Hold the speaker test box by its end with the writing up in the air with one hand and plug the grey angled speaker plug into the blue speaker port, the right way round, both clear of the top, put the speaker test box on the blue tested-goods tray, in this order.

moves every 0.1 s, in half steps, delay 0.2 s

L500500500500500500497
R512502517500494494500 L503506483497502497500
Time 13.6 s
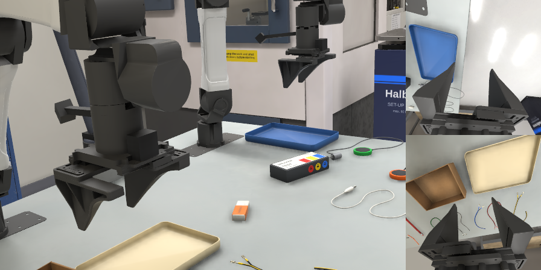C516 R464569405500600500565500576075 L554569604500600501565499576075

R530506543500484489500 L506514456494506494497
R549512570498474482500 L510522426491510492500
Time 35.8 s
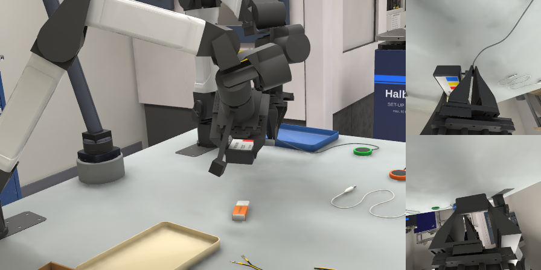C516 R513580499513569572402496521052 L529582516489596476592501461006

L486500506
L486498506
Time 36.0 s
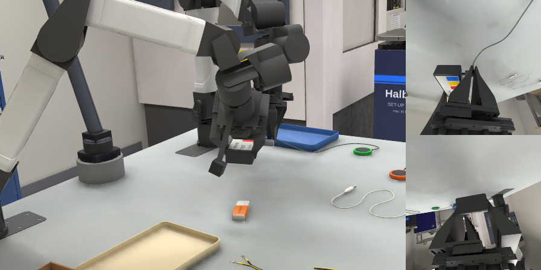C516 R513580499512569572402496521052 L528582516489596475592501461006

L486498509
L486498506
L483500503
hold
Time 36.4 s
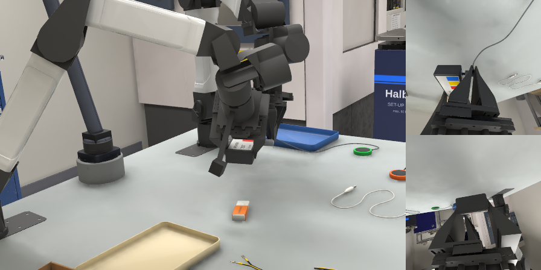C516 R513580499512568572402496521052 L528582517489596475592501461006

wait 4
R531494491497504489500 L477502509503500514500
R548492482496506482500 L469506515506500523500
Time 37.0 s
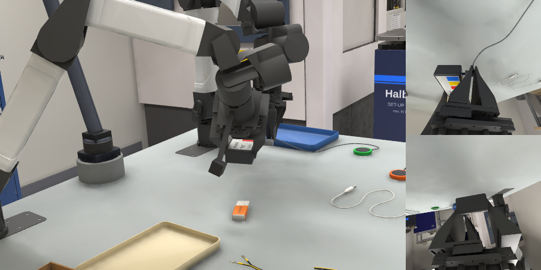C516 R513580499512568572402496521052 L528582516489596475592501461006

R561490478493508476500 L456506522510500530500
R570486474493510470500 L441504529513500535500
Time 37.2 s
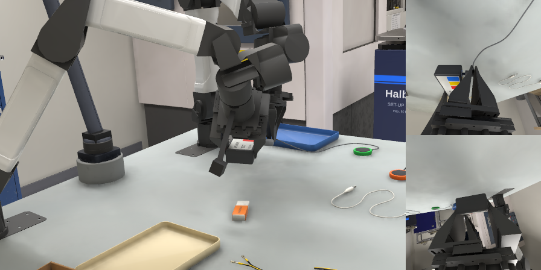C516 R514580498513569571402496521052 L528582516487596476592502461006

R583480469491512463500 L426502539516500541500
R599476465491514458500 L413500549519500546500
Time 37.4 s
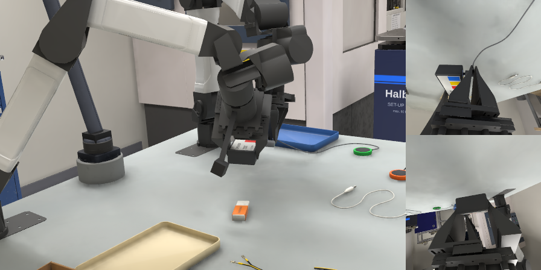C516 R515581497514570570403497522052 L528583516486596476592504461006

R613474459489514453500 L403498556523500551500
R620470457488514449500 L396496564528498555500
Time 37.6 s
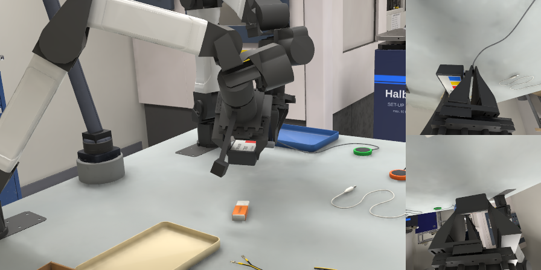C516 R515581496515570570403497523052 L527583516483595475591506460006

R620468460488514446500 L392494568
hold
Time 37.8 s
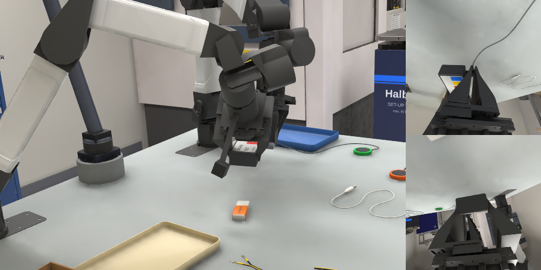C516 R516581495515570569403497524052 L527584515482595475591506459006

L395490571529496553500
hold
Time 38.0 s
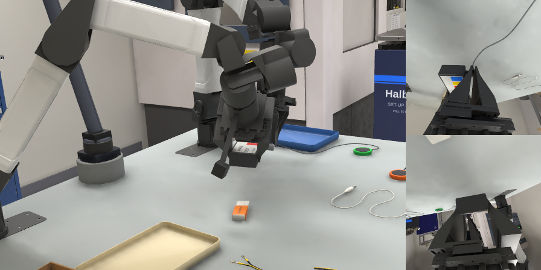C516 R515581495514571569403496524052 L527584515482595474591506459006

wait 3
R599472479492510453500 L413488561525496544500
R576478491495506462500 L433488549520496531500
R557484499498502470500 L452488540514494520500
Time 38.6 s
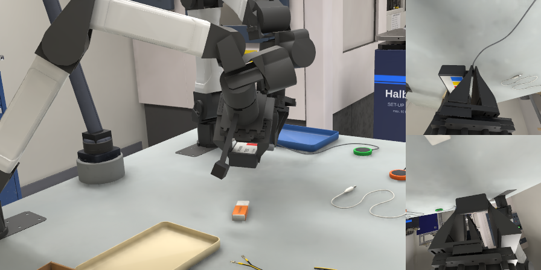C516 R515581495514570570403496524052 L527584515482595474591506459006

R541488507498500479500 L471490530510494510500
R521490510500498486500 L486492520506496503500
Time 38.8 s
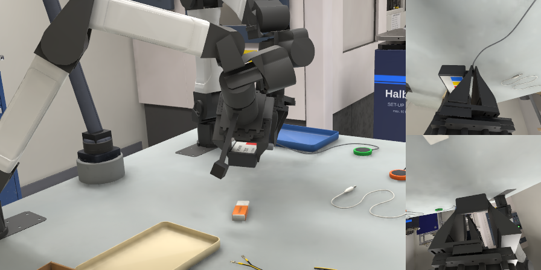C516 R515581496514569571403496523052 L527583515484595474591505460006

R504494513501498493500 L500494508501498499500
R499498510501498499500 L504496504500498497500
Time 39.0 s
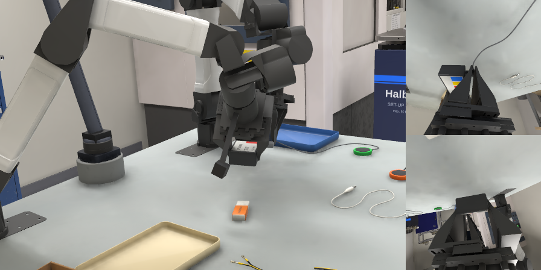C516 R514580498513569571402496522052 L528582516486596474592503461006

R496498507 L506498503500498497500
R496498504501500501500 L503498500
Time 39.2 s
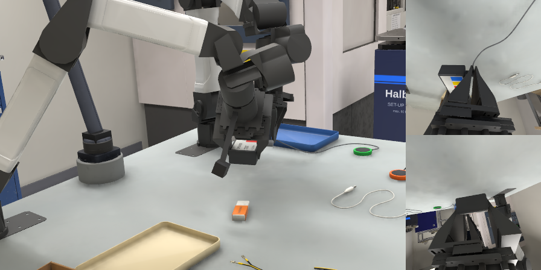C516 R514580499513568572402497521052 L529582516487596474592501461006

hold
hold
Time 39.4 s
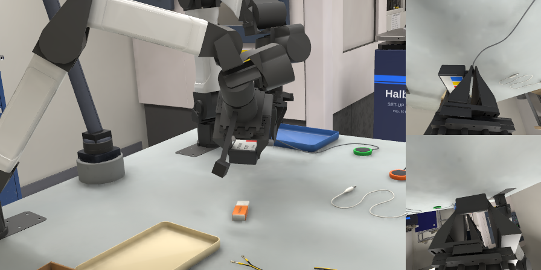C516 R514580499513568572402497521052 L529582516488596474592501461006

R504498499501500499500 L497500503501500501500
R511498497499502496500 L490500504503500503510
R510496498
hold
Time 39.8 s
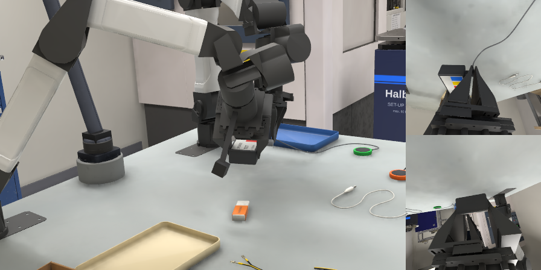C516 R514580498514569572402497521052 L528582516487596474592502461013

hold
hold
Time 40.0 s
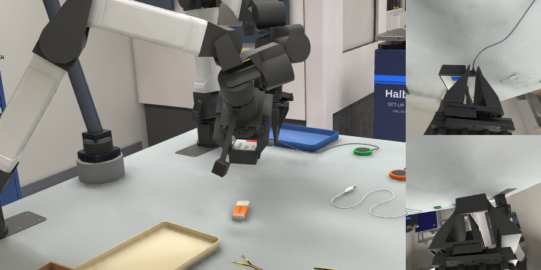C516 R514580498514569571402497522052 L528582516487596475592502461016

hold
L496472510
L496448513499498504500
L479448502482492513500
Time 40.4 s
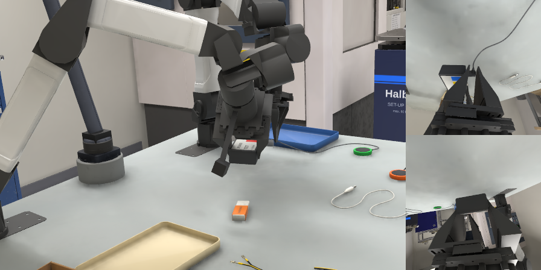C516 R514580498514569571402497522052 L528581517487596475592502461016

L457468486463486520539
L444484474452480526500
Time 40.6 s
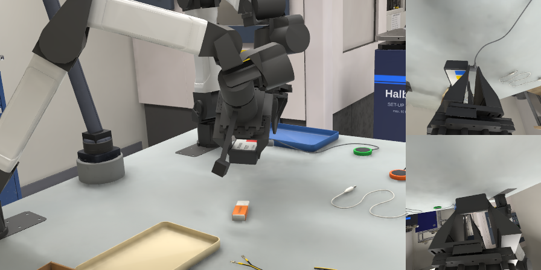C516 R515580498514569571402497522052 L527575517485595471593503463016

L444494468451480525540
L453498471458482520533
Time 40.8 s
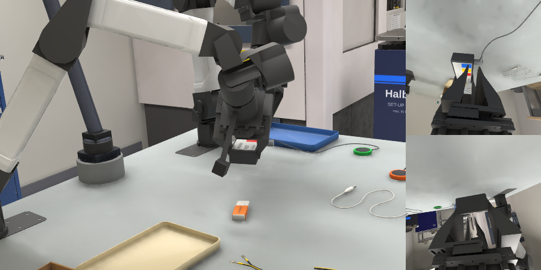C516 R515580498514569571402497522052 L522573515480588456595505468042

L466500478468488516500
L483500489483492509500
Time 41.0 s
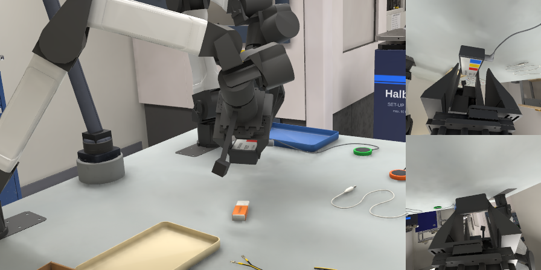C516 R515580498514569571402497522052 L517573512477578442596507473075

L491500494493498504500
hold
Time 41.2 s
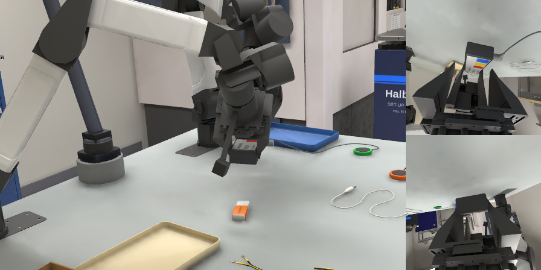C516 R515580498514569571402497522052 L515573511477574436596509475075

hold
hold
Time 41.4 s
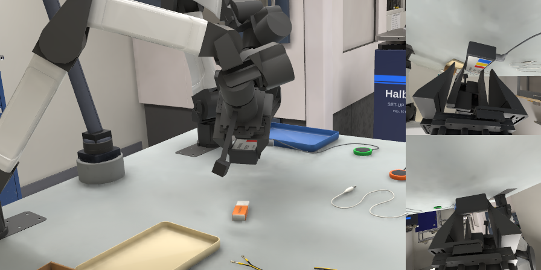C516 R515580498514569571402497522052 L515573510476573436596509475075

L500520489497498500500
L500538477496498499500
L500544475494498497500
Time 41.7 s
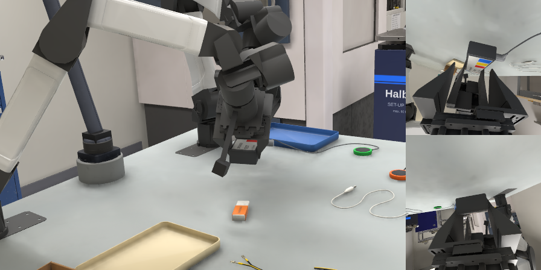C516 R515580498514569571402497522052 L515574510477573435596509475075

L501536479
L501522487
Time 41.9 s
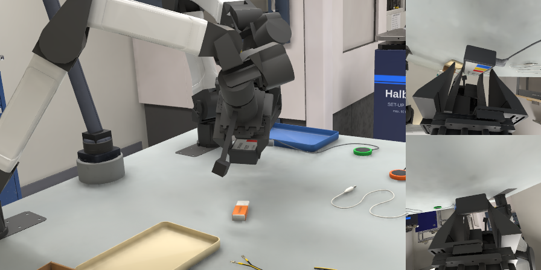C516 R515580498514569571402497522052 L515579507478572434597508476075

hold
hold
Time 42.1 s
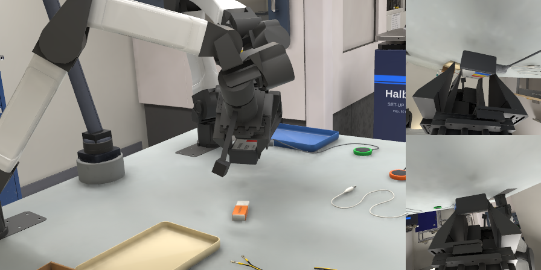C516 R515580498514569571402497522052 L515581506478571433597507476075

L499502501500500500500
hold
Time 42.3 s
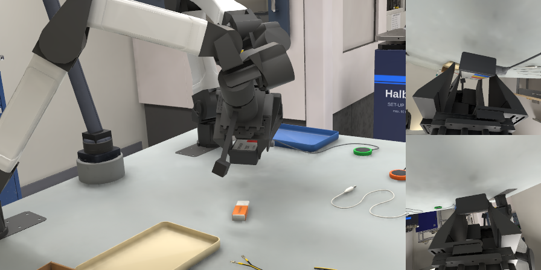C516 R515580498514569571402497522052 L515581506478571433597507476075

hold
L500500500500500500460
L500500500500500500460
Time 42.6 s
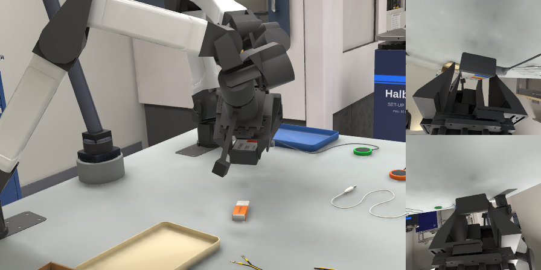C516 R515580498514569571402497522052 L515581506478571433597507476075

L500500500500500500460
L497500500500500500490
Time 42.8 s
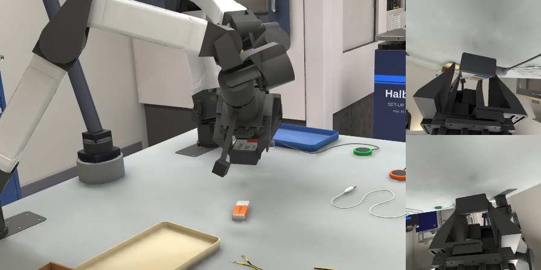C516 R515580498514569571402497522052 L515581506478571433597507476054

L497500500500500500490
L497500500501500501490
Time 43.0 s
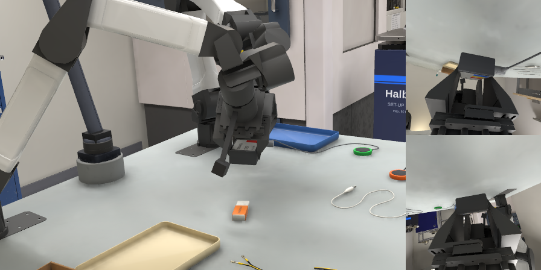C516 R514580498514569571402497522052 L515581506478571433597507476052

R509496503
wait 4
R510496501501500496514
hold
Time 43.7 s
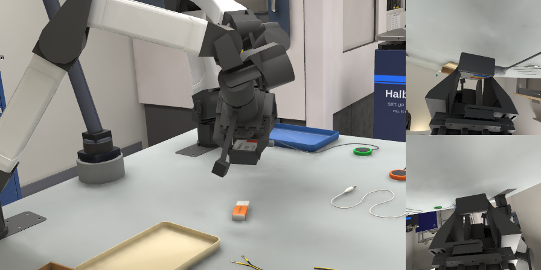C516 R514580498514569571402497522052 L515581506478571433597506476052

hold
L500500500499500501500
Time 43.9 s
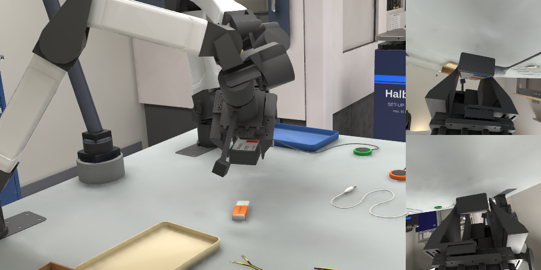C516 R515580498514569571402498522066 L515581506478571433597507476052

hold
hold
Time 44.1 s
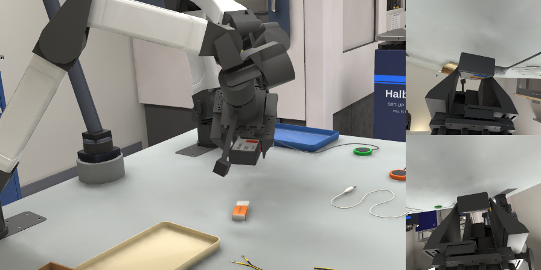C516 R515580498514569571402498522066 L515581506478571433597507476052

L497498497
hold
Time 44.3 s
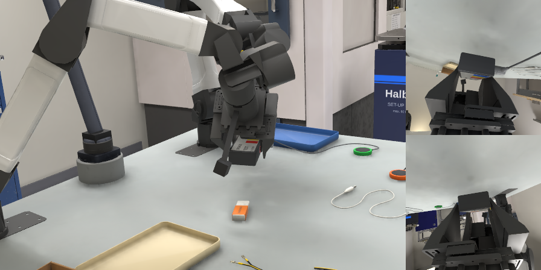C516 R515580498515569571402498522066 L515582506478572434597507476052

hold
R500474483 L527490518497486494500
R495448465 L554482539494470489500
R480426452 L573476560493460487500
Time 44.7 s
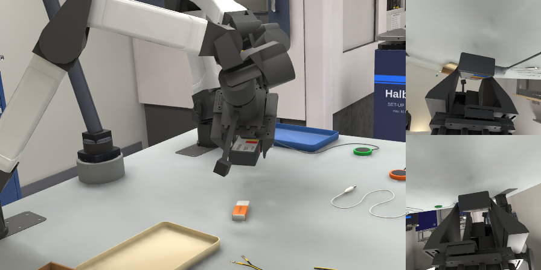C516 R515579497515569571402499522066 L516581507480572433597506478052

R457422450 L583480575497454489500
R429430456 L590492596504448490500
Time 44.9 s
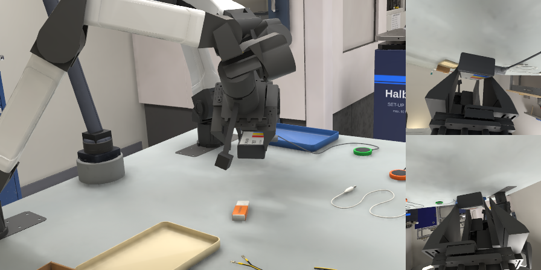C516 R517572493518567572402504520066 L521578511489569428599503487052

R432442473 L576494599503456494500
R455464486 L564498604501462496500
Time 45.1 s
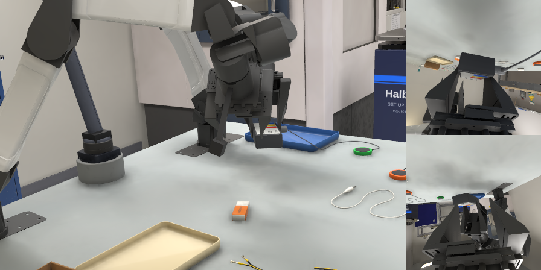C516 R510565489516568571402500521066 L530578520503570429600500504052

R477484495 L549502607500466497500
L538504610500468497500
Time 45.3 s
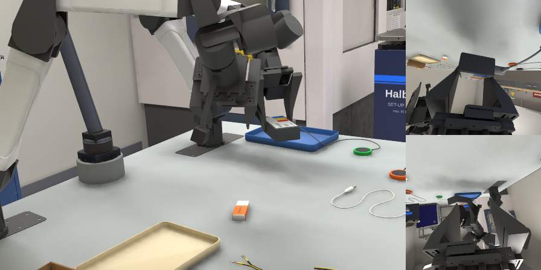C516 R505561487515569571402499522066 L536578530513571431598498518052

R499498501 L528506611500470500500
L518508610500470500500
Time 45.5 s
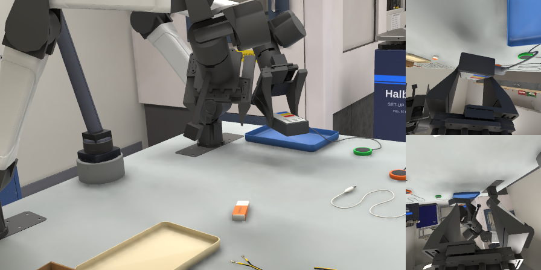C516 R505561487515569571402499522066 L540578541522571433596498528052

L510508610499470499500
L503510603499472499500
